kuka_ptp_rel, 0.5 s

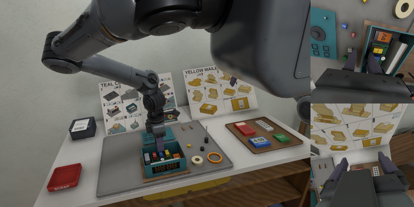R joints 8 -1 4 110 -3 -93 -1, 538 -260 214, 42 0 -91, 0 -100 0, 94. L joints 70 48 -112 111 -58 -25 -122, 339 237 71, 0 -1 -100, -100 0 0, 35. Torso joints 679. Base. Camera -279 320 557, 90 -12 -42, -18 -98 -10

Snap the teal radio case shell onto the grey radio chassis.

R: PTP_REL {A1 0.04, A2 0.00, A3 0.08, A4 0.03, A5 -0.02, A6 -0.07, A7 -0.07}
L: PTP_REL {A1 3.12, A2 4.19, A3 1.45, A4 12.45, A5 -7.35, A6 -1.92, A7 8.94}
L: GRIP(91.3)
